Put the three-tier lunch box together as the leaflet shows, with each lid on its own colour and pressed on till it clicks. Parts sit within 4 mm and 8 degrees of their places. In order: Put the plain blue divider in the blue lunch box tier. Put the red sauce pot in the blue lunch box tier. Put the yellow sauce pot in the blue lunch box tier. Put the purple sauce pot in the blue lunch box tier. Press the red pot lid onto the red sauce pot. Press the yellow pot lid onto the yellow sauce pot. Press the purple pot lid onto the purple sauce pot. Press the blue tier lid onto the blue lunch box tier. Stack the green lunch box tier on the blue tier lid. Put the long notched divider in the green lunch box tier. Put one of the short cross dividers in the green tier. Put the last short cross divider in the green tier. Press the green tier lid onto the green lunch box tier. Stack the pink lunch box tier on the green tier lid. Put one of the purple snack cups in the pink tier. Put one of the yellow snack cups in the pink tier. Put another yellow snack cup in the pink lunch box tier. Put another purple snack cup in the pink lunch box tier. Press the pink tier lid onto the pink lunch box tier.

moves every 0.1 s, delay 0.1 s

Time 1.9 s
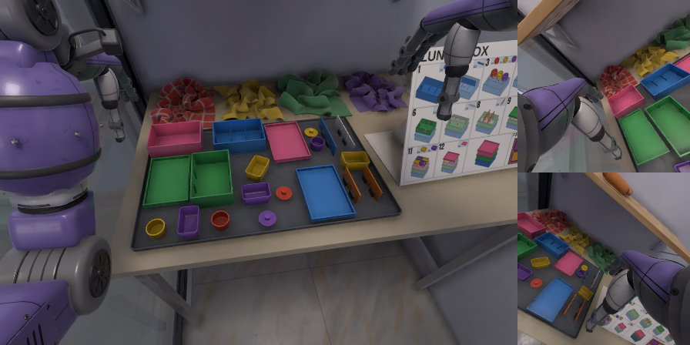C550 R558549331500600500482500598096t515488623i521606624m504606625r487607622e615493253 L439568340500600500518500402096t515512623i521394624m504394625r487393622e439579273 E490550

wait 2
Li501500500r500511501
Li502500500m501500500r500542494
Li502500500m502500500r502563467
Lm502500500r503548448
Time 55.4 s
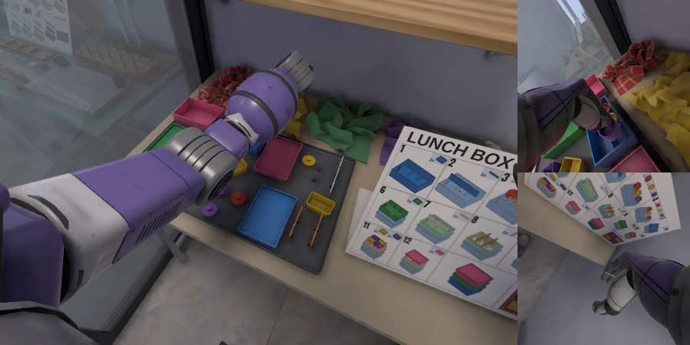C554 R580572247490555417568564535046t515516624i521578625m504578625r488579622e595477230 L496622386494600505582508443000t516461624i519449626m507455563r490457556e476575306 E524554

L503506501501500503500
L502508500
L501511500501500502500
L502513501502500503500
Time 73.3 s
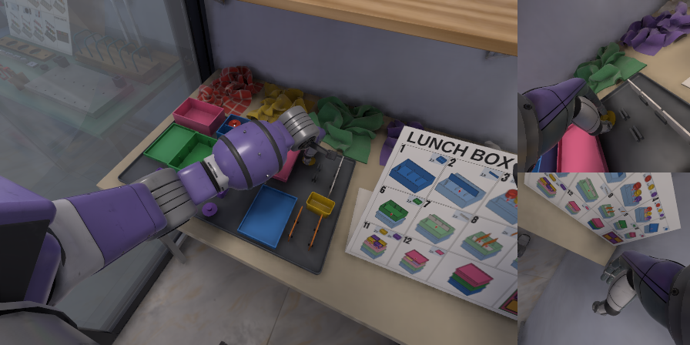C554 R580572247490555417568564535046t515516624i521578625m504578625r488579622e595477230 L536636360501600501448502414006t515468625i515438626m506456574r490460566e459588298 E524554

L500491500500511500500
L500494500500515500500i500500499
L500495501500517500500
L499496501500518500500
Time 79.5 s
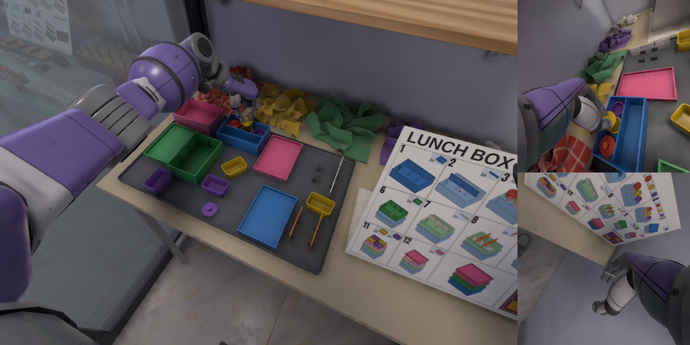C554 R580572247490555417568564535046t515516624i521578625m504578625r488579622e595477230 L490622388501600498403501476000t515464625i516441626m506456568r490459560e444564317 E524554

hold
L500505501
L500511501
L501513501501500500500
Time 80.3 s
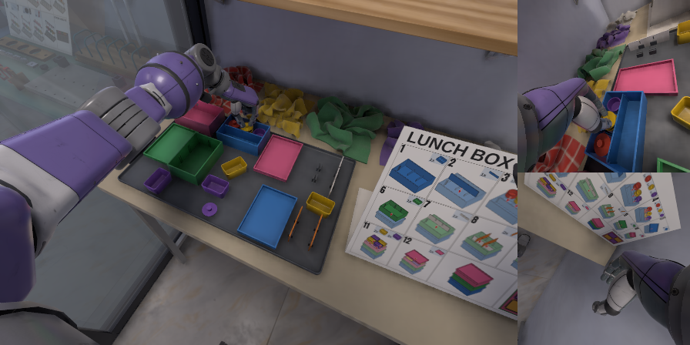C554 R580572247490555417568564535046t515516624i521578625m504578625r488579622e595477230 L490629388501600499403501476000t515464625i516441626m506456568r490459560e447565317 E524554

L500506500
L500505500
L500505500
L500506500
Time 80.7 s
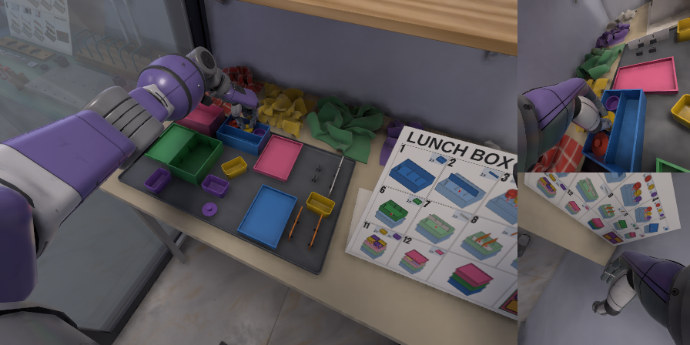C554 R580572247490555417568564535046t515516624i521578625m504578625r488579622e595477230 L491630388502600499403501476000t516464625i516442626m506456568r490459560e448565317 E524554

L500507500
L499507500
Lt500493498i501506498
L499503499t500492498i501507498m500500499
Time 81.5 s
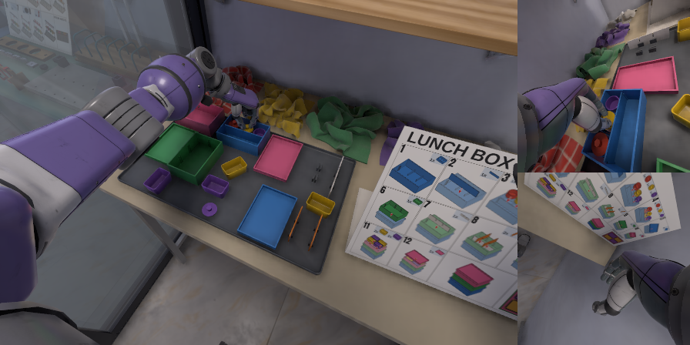C554 R580572247490555417568564535046t515516624i521578625m504578625r488579622e595477230 L491630387501600499403501476000t515463625i516441626m506455566r490458559e448565317 E524554

Lt500495498i500506498m500500501r500501500
Lt500496499i500504499
Lt500498500i500501500m500501500r500500501
Lt501500500i500499500m500500499r500499500
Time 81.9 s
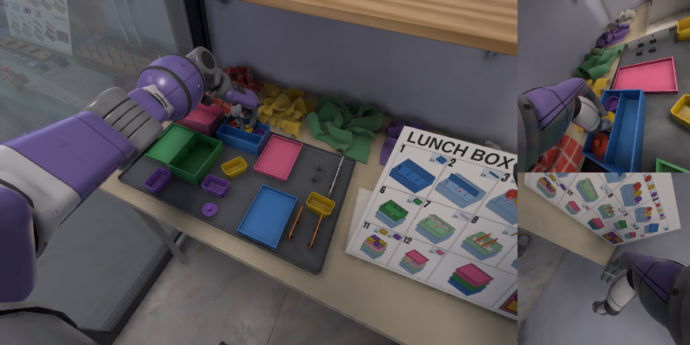C554 R580572247490555417568564535046t515516624i521578625m504578625r488579622e595477230 L491630388501600499403501476001t515464625i516441626m506456567r490458559e448566317 E524554

Lt500501500i500499500
Lt500502500i500498500
Lt500502500i500498500
Lt500504500i500496500m500500501r500501501
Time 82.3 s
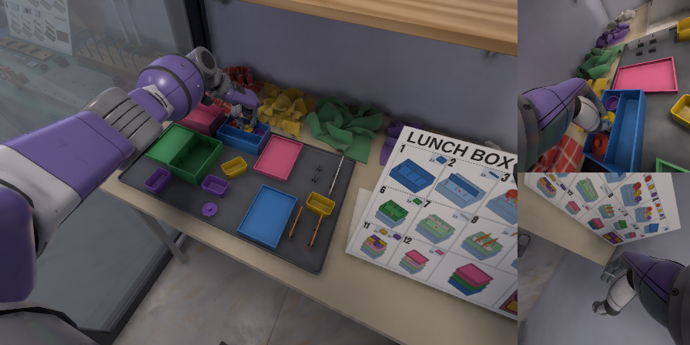C554 R580572247490555417568564535046t515516624i521578625m504578625r488579622e595477230 L491630388501600499403501476004t515466625i516439626m506455566r490458559e448566317 E524554

Li500498499m500502504r500502504
Lt500502499m500501504r500501505
Lm500501504r500501505
L499499500m500501503
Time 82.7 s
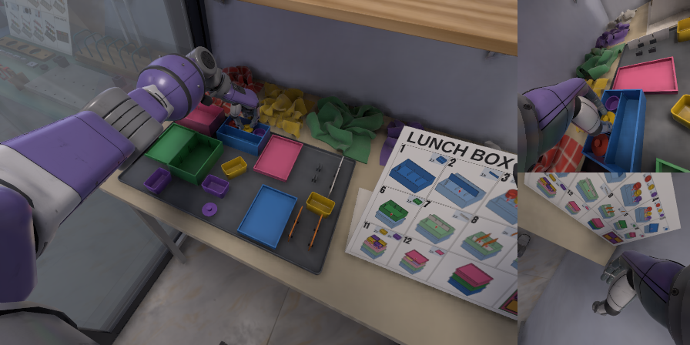C554 R580572247490555417568564535046t515516624i521578625m504578625r488579622e595477230 L491630388501600499403501476007t515469624i516437625m506457570r490459564e448566317 E524554

L498491497500499500500m500500502
L497483492500497500500m500500502r500500501
L493485481500494500500m500499502
L489491470500490500500t500499500i500501500m500499502e448514476
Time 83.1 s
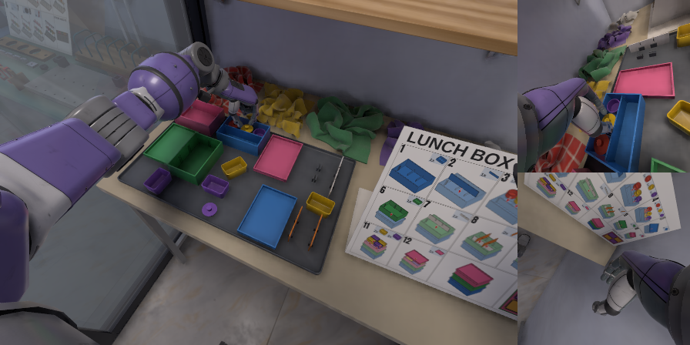C554 R580572247490555417568564535046t515516624i521578625m504578625r488579622e595477230 L489624383501600500404501471007t515469624i516437625m506457573r490460566e436569312 E524554

L487496461500486499500t500497499i500504499m500499500r500500499e443510470
L485498454499484499500t500499500i500501500m500500501r500500501
L483500449499483499500t500498500i500502500m499500500r500500499
L483501449500483499500t500496499i500504499m500500497r500500497
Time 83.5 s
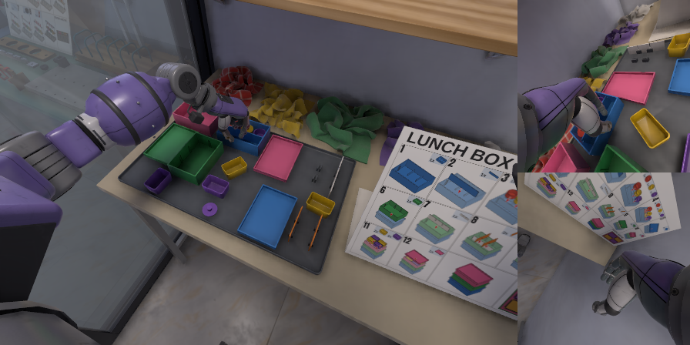C554 R580572247490555417568564535046t515516624i521578625m504578625r488579622e595477230 L482623364501600500414501449005t515468624i516439625m506457574r490460566e411572298 E524554

L484502447500483500500t500501500i500499500m500500501r500500501
L484503448499483500500i499497501m500500501r500500502
L484505449499483499500m500500502r500500502
L484506449499483500500t500501501
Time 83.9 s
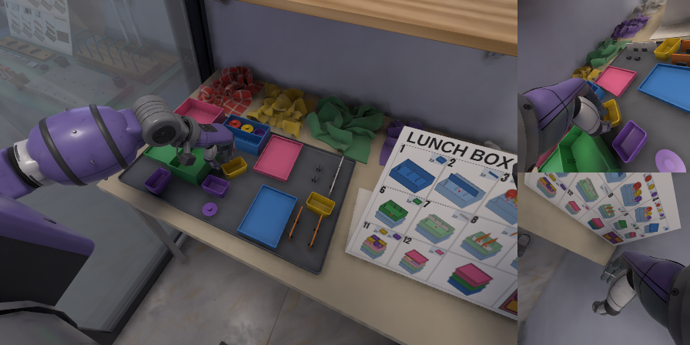C554 R580572247490555417568564535046t515516624i521578625m504578625r488579622e595477230 L474625341501600501430502428006t515468624i515438626m506457574r490460566e394566284 E524554

L486507455500485500500
L488510460500486500500
L491513472499490500500
L493514482499493500500
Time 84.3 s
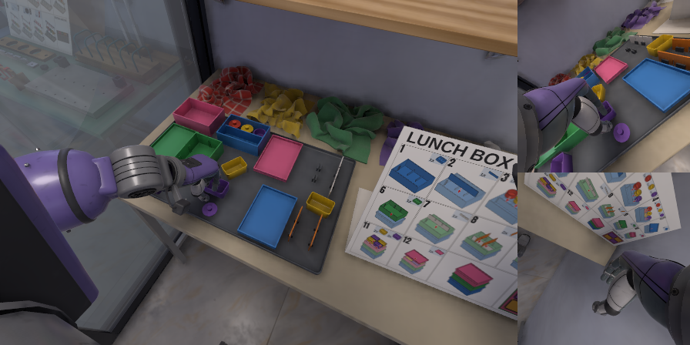C554 R580572247490555417568564535046t515516624i521578625m504578625r488579622e595477230 L469629325502600502446502416006t515468625i515437626m506457574r490460566e388566271 E524554

L497510491
L499504497
L500501500500500501500
L500500500
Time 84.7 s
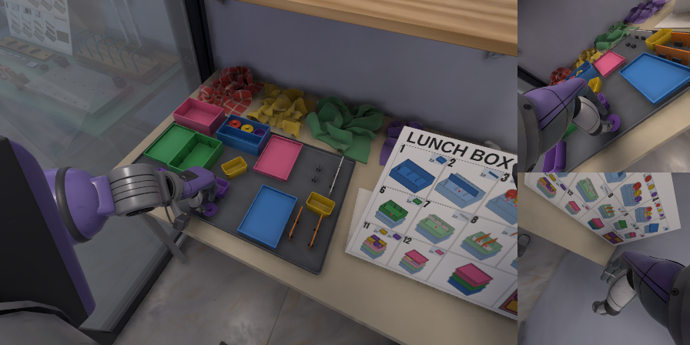C554 R580572247490555417568564535046t515516624i521578625m504578625r488579622e595477230 L468631322501600501448502414006t515468625i515437626m506457574r490460566e388567269 E524554

hold
L500501500
L500505500
L501509499
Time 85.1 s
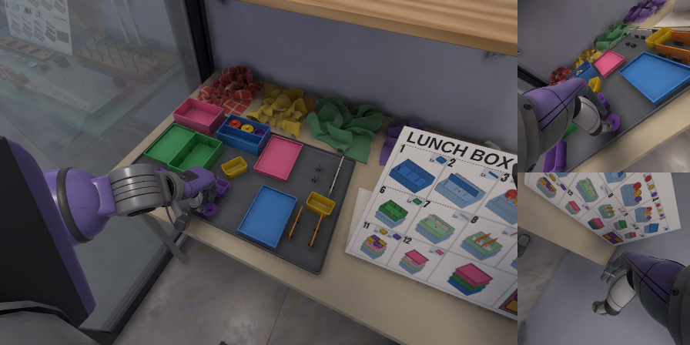C554 R580572247490555417568564535046t515516624i521578625m504578625r488579622e595477230 L468632322501600501448502414006t515468625i515437626m506457574r490460566e388568268 E524554

L501511500
L500510500
L500506499
hold
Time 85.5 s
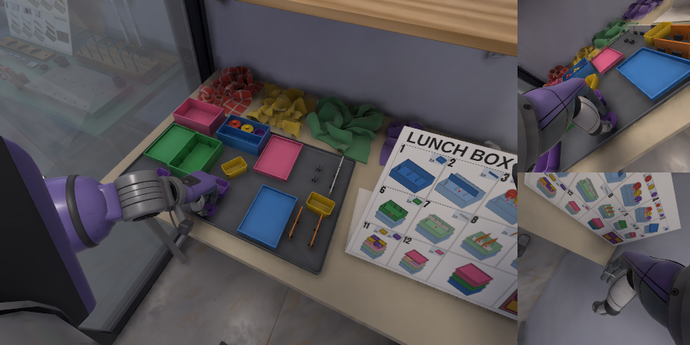C554 R580572247490555417568564535046t515516624i521578625m504578625r488579622e595477230 L468636322501600501448502414006t515468625i515438626m506457574r490460566e389571267 E524554

hold
Lt500497500i501504500
Lt500494500i501507500
hold
Lt500493499i500502499
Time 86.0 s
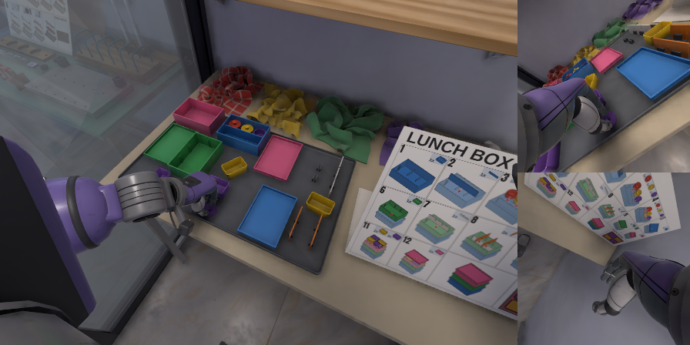C554 R580572247490555417568564535046t515516624i521578625m504578625r488579622e595477230 L468636322501600501448502414002t515465625i516441627m506457574r490460566e389571267 E524554

Lt500496498i501506498
Lt501493497i502510497m500500497r500500497
hold
Lm500500497r500500497
Lm500500497r500500497
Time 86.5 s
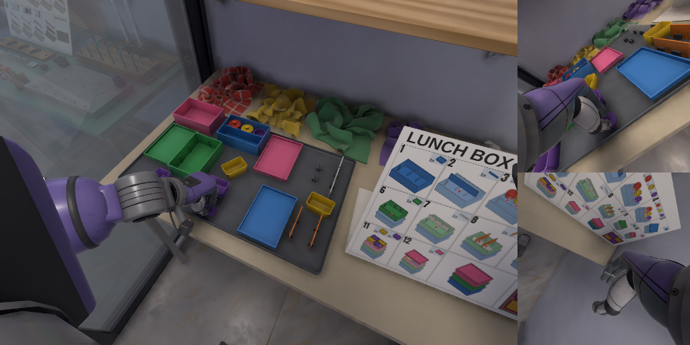C554 R580572247490555417568564535046t515516624i521578625m504578625r488579622e595477230 L468636322501600501448502414001t515465624i517443626m506457572r490460564e389571267 E524554

Li500507497m500500497r500500497
hold
L500499500i501507498m500500497r500499498
L500490501
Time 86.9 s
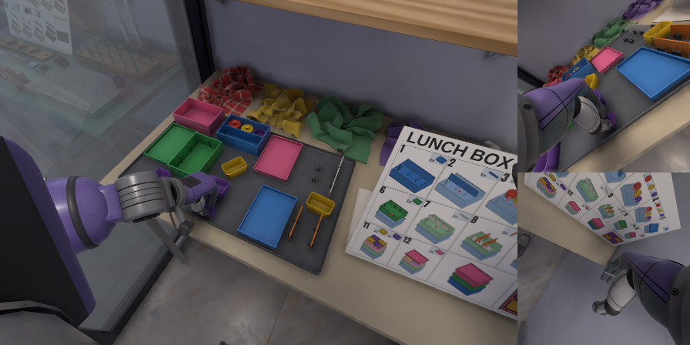C554 R580572247490555417568564535046t515516624i521578625m504578625r488579622e595477230 L468636322501600501448502414001t515465624i516443625m506456569r490460560e389571267 E524554

L500480502
L504477507500503500500m500499498r500499499
L508478514500506500500
L511482522500508500500
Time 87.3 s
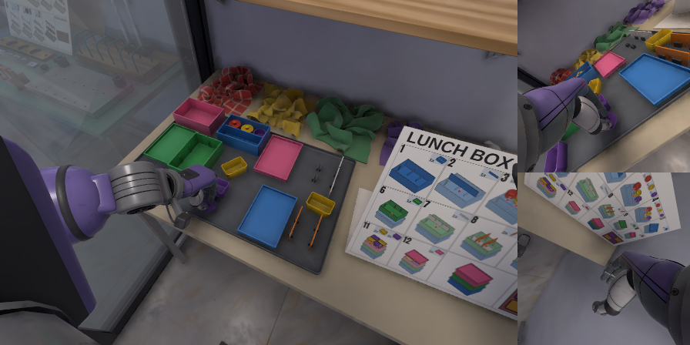C554 R580572247490555417568564535046t515516624i521578625m504578625r488579622e595477230 L469628324501600502446502416001t515465624i516443626m506456566r490458559e388566273 E524554

L514487530500510500500
L519490538499513500500
L522492543499516499500
L524492546500517499500
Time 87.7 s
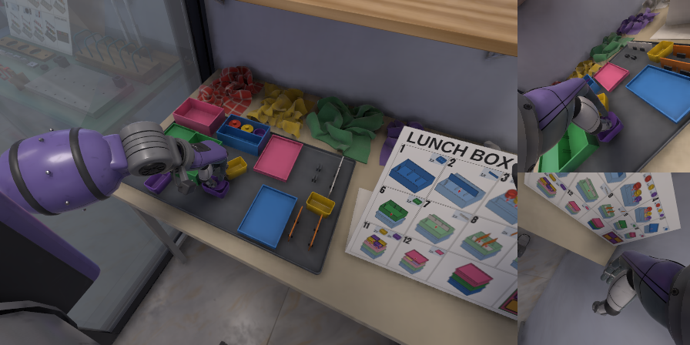C554 R580572247490555417568564535046t515516624i521578625m504578625r488579622e595477230 L477622338501600500432501427001t515465624i516443626m506455565r490458559e396567285 E524554

L523493546501517500500
L524494547501517500500
L524495547500517499500
L524496546500517499500
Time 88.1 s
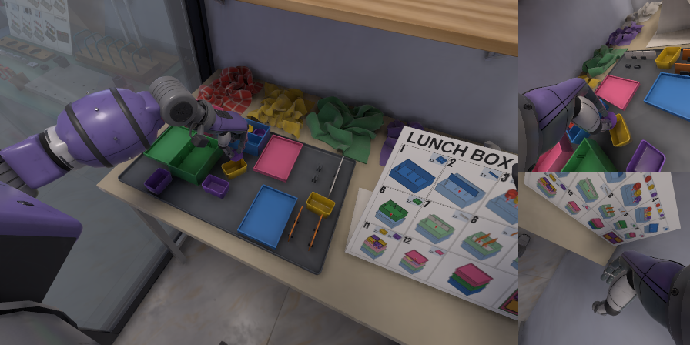C554 R580572247490555417568564535046t515516624i521578625m504578625r488579622e595477230 L487620359501600500415501447001t515465624i516443626m506455565r490458559e413571300 E524554

L523498546501516500500
L521501542501515500500
L518504536501513500500
L513508527501510500500
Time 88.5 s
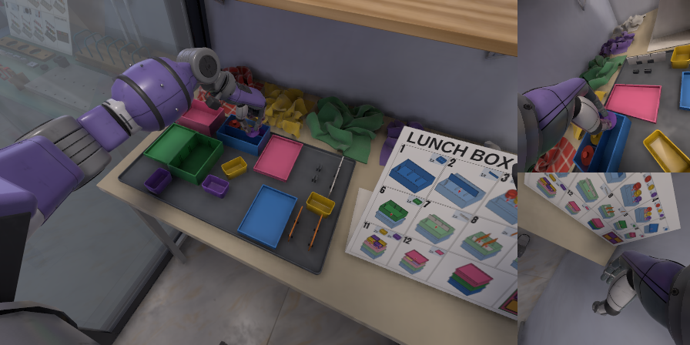C554 R580572247490555417568564535046t515516624i521578625m504578625r488579622e595477230 L497619377502600499405502468001t515465624i516443626m506455565r490458559e436569313 E524554

L508511517501506500500
L503509508
hold
L499500501501500501500
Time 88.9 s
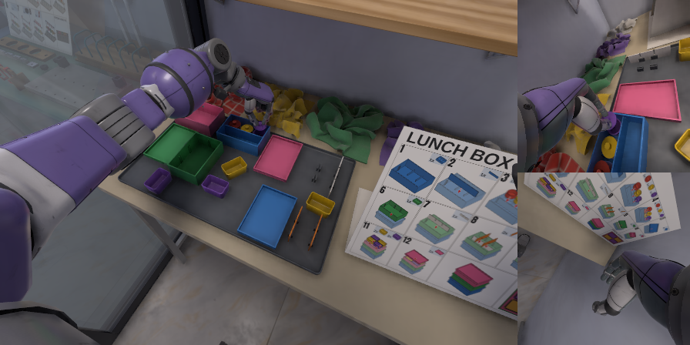C554 R580572247490555417568564535046t515516624i521578625m504578625r488579622e595477230 L501623384502600499403502476001t515465624i516443626m506455565r490458559e444567315 E524554

hold
L500501500
L499505500501500499500
L498509501501499498500
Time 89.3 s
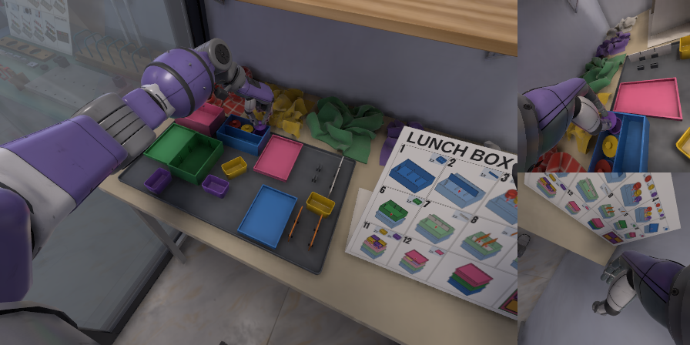C554 R580572247490555417568564535046t515516624i521578625m504578625r488579622e595477230 L501623384502600500403502476001t515465624i516443626m506455565r490458559e444567315 E524554

L498512501
L500513500
L501510500
L500506501
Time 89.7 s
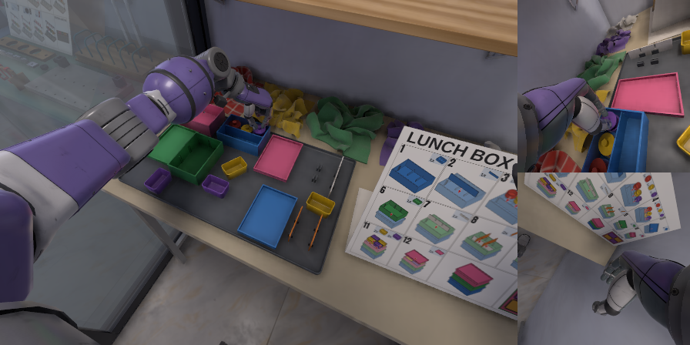C554 R580572247490555417568564535046t515516624i521578625m504578625r488579622e595477230 L500628384503600501403503475001t515465624i516443626m506455565r490458559e446569315 E524554

L500505501
L501505500
L500506500
L500505500
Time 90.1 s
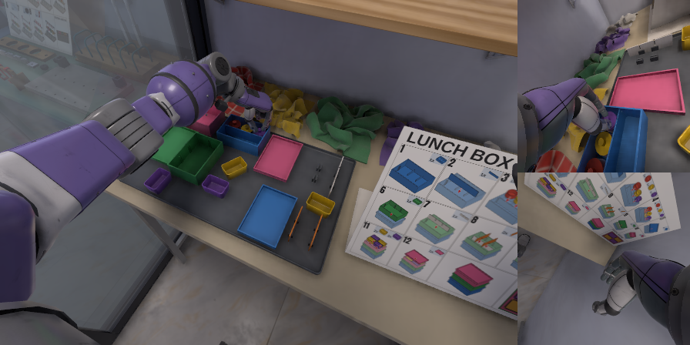C554 R580572247490555417568564535046t515516624i521578625m504578625r488579622e595477230 L501630384504600501403504475001t515465624i516443626m506455565r490458559e447569315 E524554

L500506500
L499508500
hold
hold
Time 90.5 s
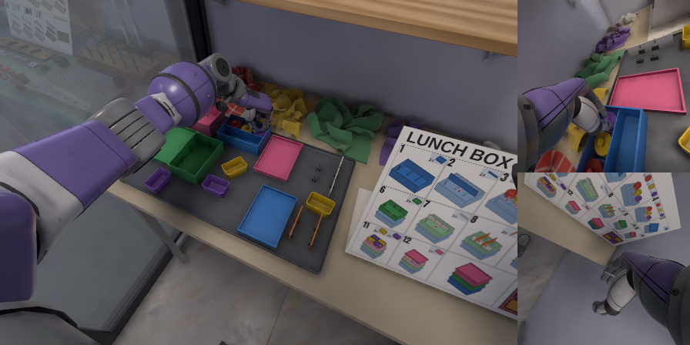C554 R580572247490555417568564535046t515516624i521578625m504578625r488579622e595477230 L501631385504600501403504475001t515465624i517443626m506455565r490458559e448569315 E524554

L500503499
L500500499
L499499500t502492499
hold
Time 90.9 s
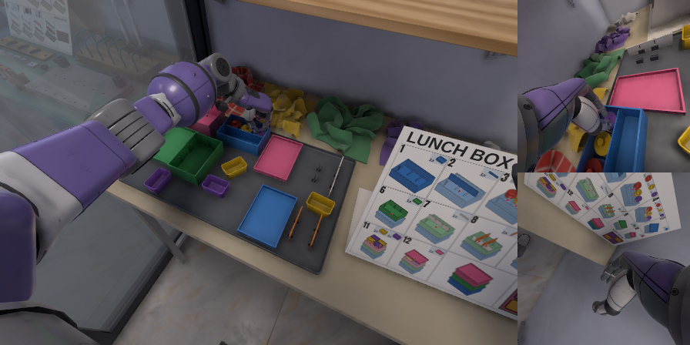C554 R580572247490555417568564535046t515516624i521578625m504578625r488579622e595477230 L500630384503600501403503475001t515465624i516443626m506455565r490458559e447569315 E524554

hold
L500500500
Lt501495498i500505498
Lt500498499i500502499
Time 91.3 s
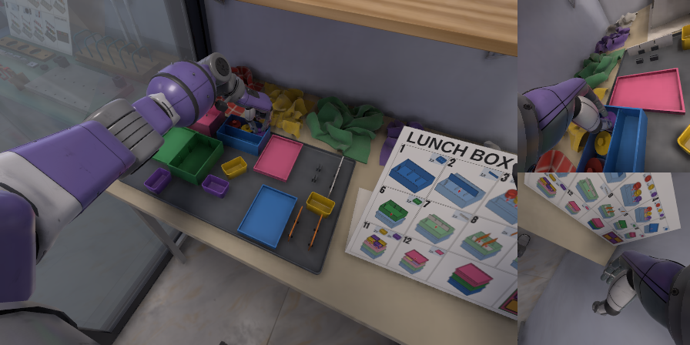C554 R580572247490555417568564535046t515516624i521578625m504578625r488579622e595477230 L500630384503600501403503475001t516465625i516443626m506455565r490458559e447569315 E524554

Lt500501500i500499500
Lt500501500
Lt500502500i500498500
Lt500503500i500498500
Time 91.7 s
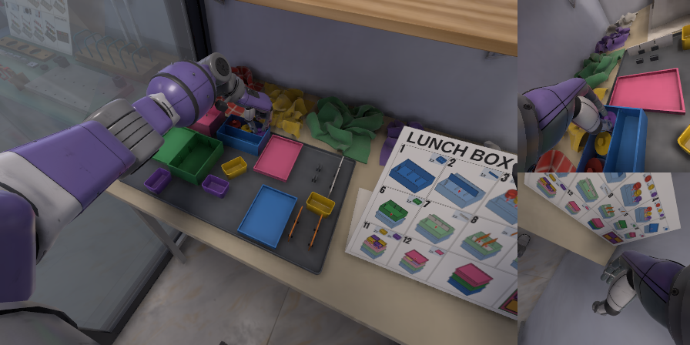C554 R580572247490555417568564535046t515516624i521578625m504578625r488579622e595477230 L500630384503600501403503475004t516467625i516441626m506455565r490458559e447569315 E524554

Lt500504500i499495500m500500501r500500501
Lt500502500i499497500m500499503r500501504
Lm500501506r500501505
Lt500499500r500501505
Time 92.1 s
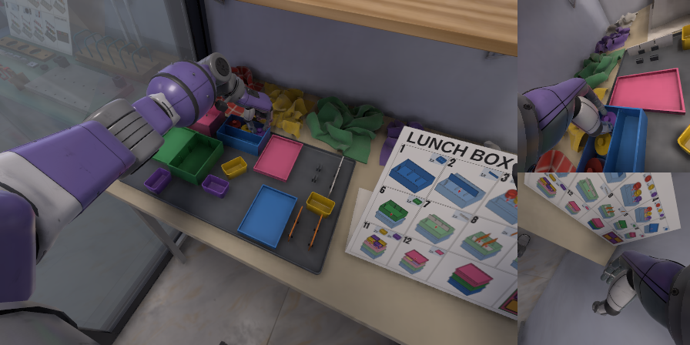C554 R580572247490555417568564535046t515516624i521578625m504578625r488579622e595477230 L500630384503600501403503475009t515470625i515437626m506455569r490459562e447569315 E524554

L500498500m500500502
L500490498500501500500m500500502r500501502
L500483493500502500500m500500502
L501485483500505500500
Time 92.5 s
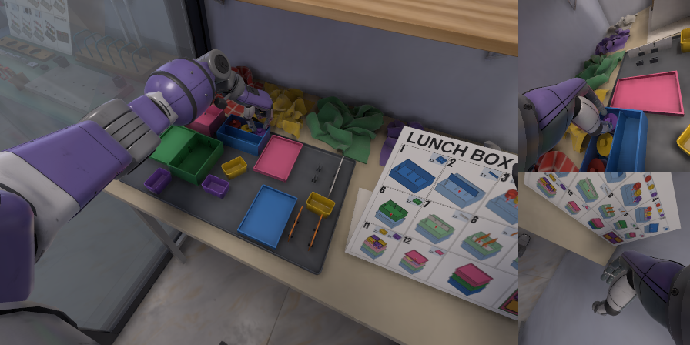C554 R580572247490555417568564535046t515516624i521578625m504578625r488579622e595477230 L500626383503600501403504477008t516469625i515437626m506456572r490460566e444569314 E524554

L502490474499508500500t500501499i500499499m500500502
L502494470499510500500t500507499i500493499
L502497469500510500500t500512500i500488500
L502499468500509500500t500516500i500484500
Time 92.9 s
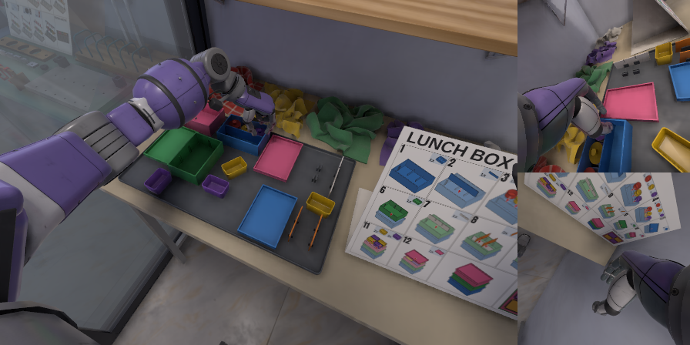C554 R580572247490555417568564535046t515516624i521578625m504578625r488579622e595477230 L501623370503600501401503490017t515476624i515431625m507456574r490460566e435572310 E524554

L502499469499509501500t500517500i500483500
L503500470499510501500t500517500i500483500
L503501470499510500500t500518500i500483500
L502502469499509500500t500516500i500486500e486502493
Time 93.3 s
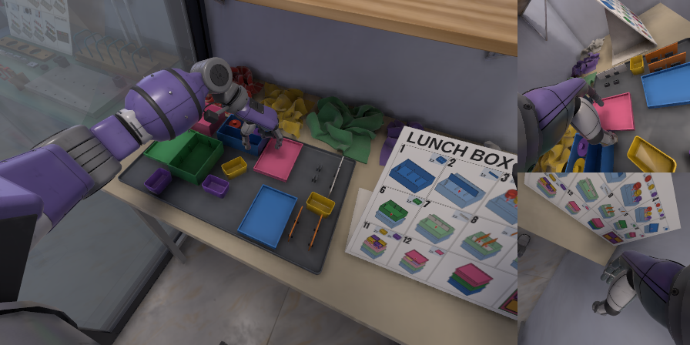C554 R580572247490555417568564535046t515516624i521578625m504578625r488579622e595477230 L502623357502600500400502505051t515498625i515408626m507456574r490460566e429575306 E524554

L502502470500509500500i500491500
L502502469500510500500
L503502469499510501500i500499500
L502503469499509501500
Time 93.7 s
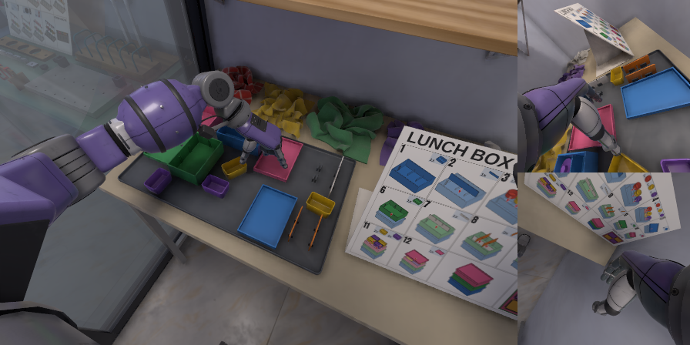C554 R580572247490555417568564535046t515516624i521578625m504578625r488579622e595477230 L503623343501600500402501519065t515508624i515400626m507456574r490460566e424575303 E524554

L502503469499509500500
L502503470500509500500
L502505469500510501500
L502507469500510501500
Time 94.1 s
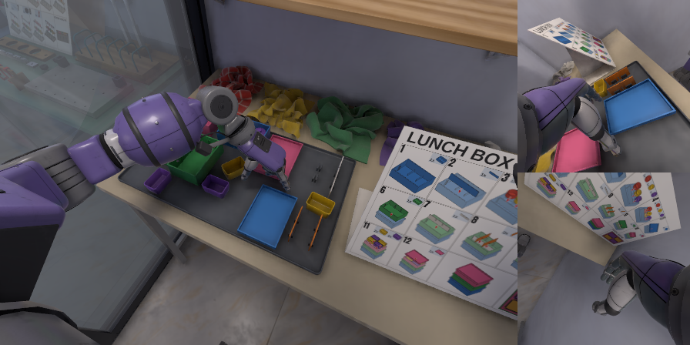C554 R580572247490555417568564535046t515516624i521578625m504578625r488579622e595477230 L504625329500600500405500533066t515508624i515398625m507456574r490460566e420577300 E524554

L503509468500510500500
L502512475500508500500
L501513483499505500500
L501508491
